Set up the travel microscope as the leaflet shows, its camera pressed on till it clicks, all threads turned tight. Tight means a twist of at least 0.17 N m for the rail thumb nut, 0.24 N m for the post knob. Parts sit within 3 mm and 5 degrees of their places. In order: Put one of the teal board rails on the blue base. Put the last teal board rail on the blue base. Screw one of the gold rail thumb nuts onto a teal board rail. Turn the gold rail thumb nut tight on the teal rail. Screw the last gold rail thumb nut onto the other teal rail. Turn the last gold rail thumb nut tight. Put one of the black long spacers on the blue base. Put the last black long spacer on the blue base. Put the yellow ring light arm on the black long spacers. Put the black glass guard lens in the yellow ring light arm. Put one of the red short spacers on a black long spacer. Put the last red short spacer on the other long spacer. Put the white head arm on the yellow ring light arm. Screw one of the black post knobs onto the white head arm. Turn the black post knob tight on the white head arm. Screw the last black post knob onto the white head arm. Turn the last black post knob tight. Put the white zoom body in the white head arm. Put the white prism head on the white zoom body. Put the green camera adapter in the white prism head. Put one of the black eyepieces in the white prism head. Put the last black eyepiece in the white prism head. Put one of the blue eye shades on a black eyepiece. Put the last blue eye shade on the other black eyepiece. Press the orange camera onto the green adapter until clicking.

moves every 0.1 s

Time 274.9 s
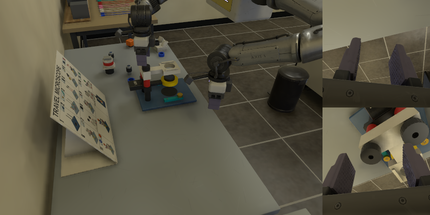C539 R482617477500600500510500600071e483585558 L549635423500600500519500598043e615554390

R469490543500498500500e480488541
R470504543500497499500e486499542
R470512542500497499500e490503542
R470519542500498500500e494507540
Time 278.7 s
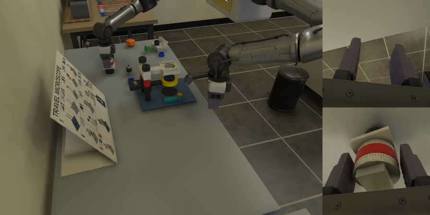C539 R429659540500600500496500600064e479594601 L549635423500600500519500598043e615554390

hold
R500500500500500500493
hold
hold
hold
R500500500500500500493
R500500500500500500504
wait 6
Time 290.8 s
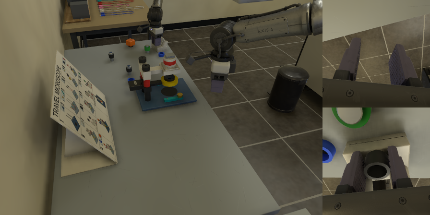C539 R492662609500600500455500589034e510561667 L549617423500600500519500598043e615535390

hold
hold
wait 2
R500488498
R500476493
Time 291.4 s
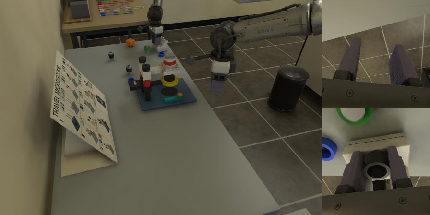C539 R492659609499600499455500589034e511560668 L549617423500600500519500598043e615535390

R501470479500501500500
R503470463500502500500
R504472452500502499500e479507482
R504473450500502499500e475509476
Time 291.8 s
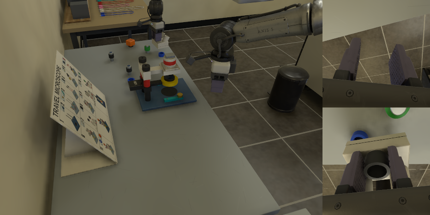C539 R493649596500600500457500590034e507560665 L549617423500600500519500598043e615535390

R504473452500502500500
R505473452500502500500
R505474451500502500500
R505474450500502500500
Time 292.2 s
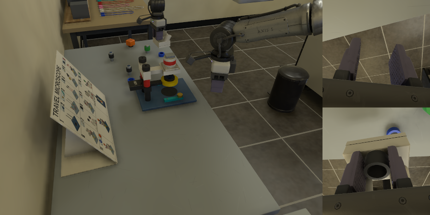C539 R496636573499600500460500592034e496565653 L549617423500600500519500598043e615535390

R504473451500503500500e473509460
R504473452e473506457
R504473452500502500500e474504454
R505473451500502500500
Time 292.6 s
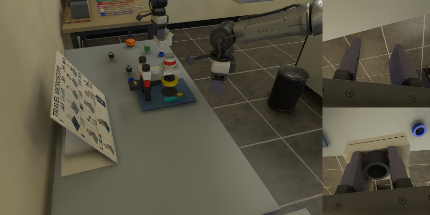C539 R498625552499600500463500593034e486568635 L549617423500600500519500598043e615535390

R505473451500502499500
R505474451500502499500
R505474452499502500500
R504473451499502500500
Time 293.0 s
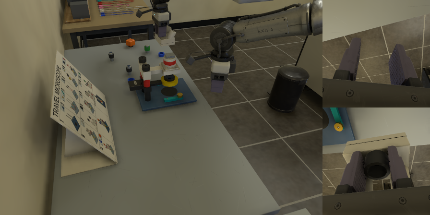C539 R500614532500600500466500594034e478569613 L549617423500600500519500598043e615535390

R505474451500502500500e489493446
R505476450500503500500e491490445
R505479449
R505483448500502500500
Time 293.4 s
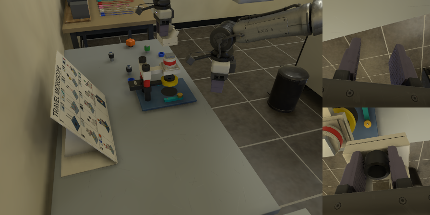C539 R502606513500600500469500595034e475566590 L549617423500600500519500598043e615536390

R505490449500502500500
R504495451499502500500
R504499459
R503502468500501500500
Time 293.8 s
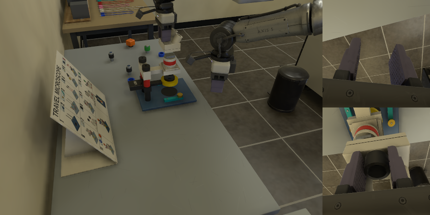C539 R505603492499600500471500596034e478565570 L549616423500600500519500598043e615535390

R502506479500501500500
R501508488
R500506495
hold
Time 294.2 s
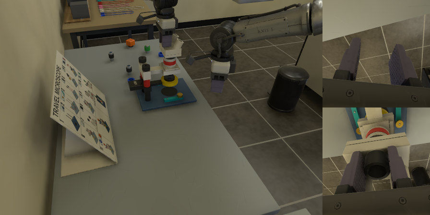C539 R505606487499600500472500596034e480567564 L549617423500600500519500598043e615535390

hold
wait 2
R500503500
R500506500
R500508500
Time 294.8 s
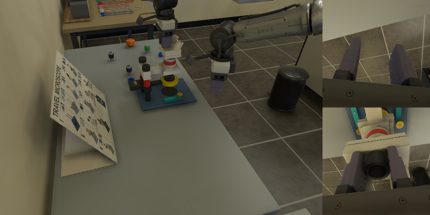C539 R505608487499600500472500596034e480567565 L549617423500600500519500598043e615535390

R499507500
R499506500
R500506500
hold
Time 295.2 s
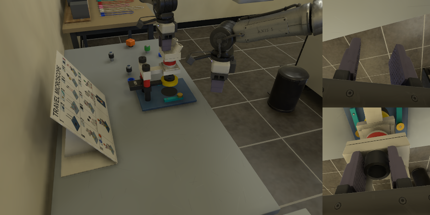C539 R505611487499600500472500596034e481569565 L549617423500600500519500598043e615535390

hold
hold
R500500500500500500518
hold
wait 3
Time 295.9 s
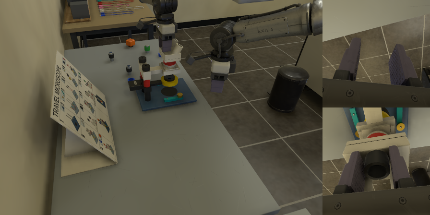C539 R505611487499600500472500596042e481569565 L549617423500600500519500598043e615535390

hold
hold
hold
R500493500
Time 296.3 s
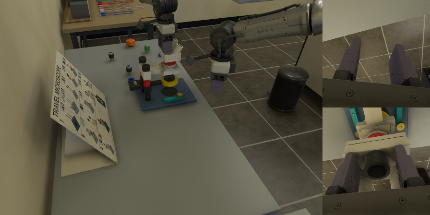C539 R505611487499600500472500596052e481569565 L549617423500600500519500598043e615535390

R500481500e495487498
R498474508
R495475524
R492484540
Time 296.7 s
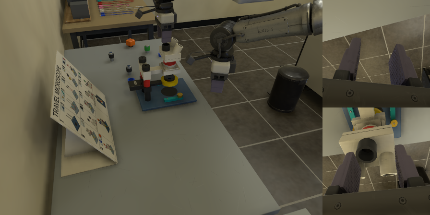C539 R504601493499600500472500596052e478564568 L549616423500600500519500598043e615535390

R490496550
R488507554
R489515554
R490521552
